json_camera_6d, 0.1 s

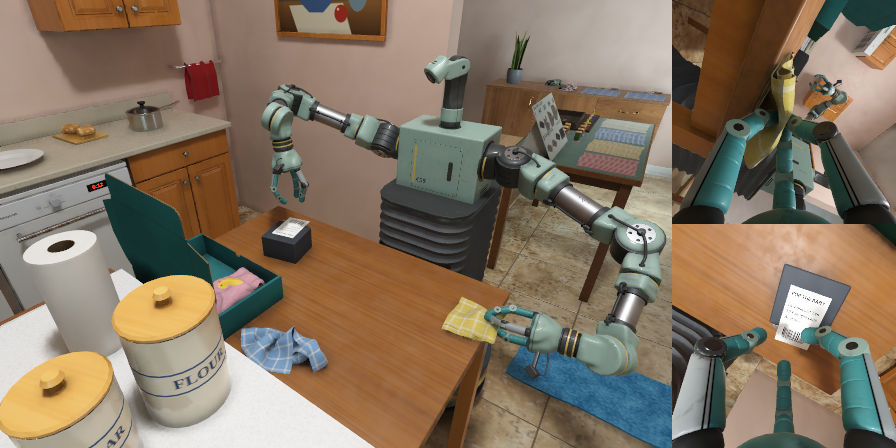R -130 -83 1212, 15 91 39, -78 -13 61, 45, tips 0 -31 147, 26 15 147, -26 15 147. L 374 226 946, -78 -18 59, -58 -10 -80, 0, tips 0 5 147, 11 -6 148, -6 -2 148. Base. Camera 710, -1 -87 -50
{"right": {"position": [-0.130, -0.083, 1.212], "rotation": [-0.609, 0.401, -0.685, -0.778, -0.133, 0.613], "gripper": 0.045, "thumb": [0.000, -0.031, 0.147], "index": [0.026, 0.015, 0.147], "middle": [-0.026, 0.015, 0.147]}, "left": {"position": [0.374, 0.226, 0.946], "rotation": [-0.209, 0.978, 0.025, -0.585, -0.104, -0.805], "gripper": 0.000, "thumb": [0.000, 0.005, 0.147], "index": [0.011, -0.006, 0.148], "middle": [-0.006, -0.002, 0.148]}, "base": [0.000, 0.000, 0.000]}

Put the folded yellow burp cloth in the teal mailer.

{"right": {"position": [-0.130, -0.083, 1.212], "rotation": [-0.609, 0.400, -0.685, -0.778, -0.133, 0.614], "gripper": 0.045, "thumb": [0.000, -0.031, 0.147], "index": [0.027, 0.015, 0.147], "middle": [-0.026, 0.015, 0.147]}, "left": {"position": [0.373, 0.223, 0.946], "rotation": [-0.192, 0.981, 0.009, -0.595, -0.109, -0.797], "gripper": 0.046, "thumb": [0.000, -0.026, 0.124], "index": [-0.028, 0.016, 0.112], "middle": [0.030, 0.018, 0.111]}, "base": [0.000, 0.000, 0.000]}
